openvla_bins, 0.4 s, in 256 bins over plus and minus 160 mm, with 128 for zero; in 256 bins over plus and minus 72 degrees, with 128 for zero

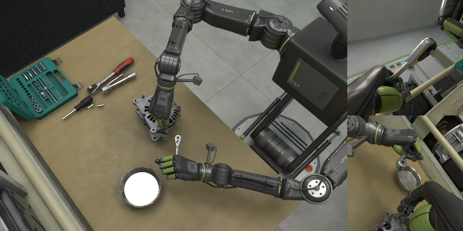R -29 17 1209, -1 47 88, -27 85 -46, 2, tips 14 38 123, 24 55 125, 6 56 124, -10 41 57, -22 41 52. L -57 173 1106, -94 20 29, 35 51 79, 0, tips 26 -67 106, 21 -44 62, 5 -40 64, -10 -36 59, -18 -33 50. Camera 1968, -1 -47 -88

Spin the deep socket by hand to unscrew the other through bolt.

126 128 130 129 94 65 0 128 129 129 128 128 128 128 128 128 127 129 127 128 128 128 128 128 128 128 128 128 0 128 128 128 128 128 128 128 128 128 128 128 128 128 128 128
